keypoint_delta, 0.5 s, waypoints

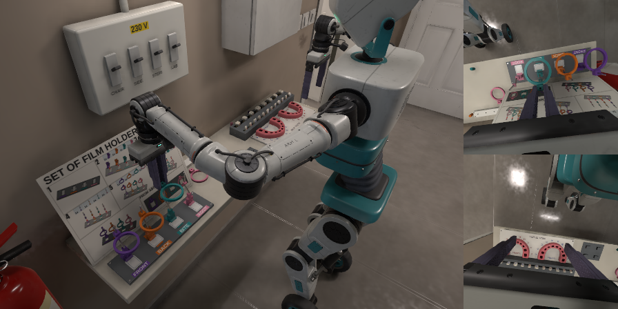R 347 573 1148, 0 100 0, -59 0 -81, 128. L -203 630 640, 0 100 0, -61 0 -79, 15. Base. Camera 795, 1 63 78, 100 -2 0

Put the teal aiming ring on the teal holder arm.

R501499500 L500514500509500512491500488 B500500500
